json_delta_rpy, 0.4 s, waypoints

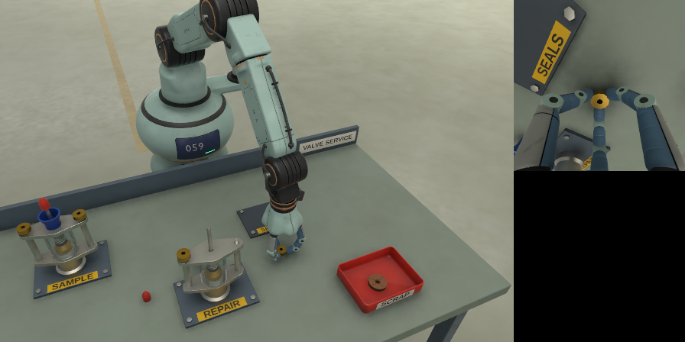R 553 70 817, 1 0 -100, 100 10 1, 23, tips 0 -19 146, 17 10 146, -17 9 146. Base. Camera 1126 -243 1566, -73 31 -61, 40 92 0

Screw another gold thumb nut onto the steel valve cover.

{"arm": {"position": {"x": 10.4, "y": -30.0, "z": 145.0}, "rotation": {"roll": 0.0, "pitch": 0.1, "yaw": 23.0}, "grip": 0.05, "thumb": {"thumb_x": 0.0, "thumb_y": 8.1, "thumb_z": -3.3}, "index": {"index_x": -11.3, "index_y": -6.4, "index_z": -6.3}, "middle": {"middle_x": 12.5, "middle_y": -7.5, "middle_z": -6.5}}}
